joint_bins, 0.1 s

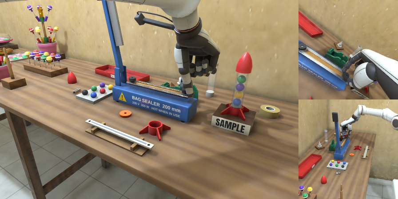R joints 43 28 68 9 68 -68, 642 -406 105, 0 0 -100, 100 -5 0, 3, tips 2 47 176, 40 80 178, 10 63 99, -14 58 89, -30 58 79. Torso joints 262. Base. Camera 59 -600 344, 79 45 -42, 49 -87 0

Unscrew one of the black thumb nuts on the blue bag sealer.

128 128 128 128 128 128 30 133 126 128 122 129 128 128 128 128 128 128 128 128 128 128 128 128 128 128
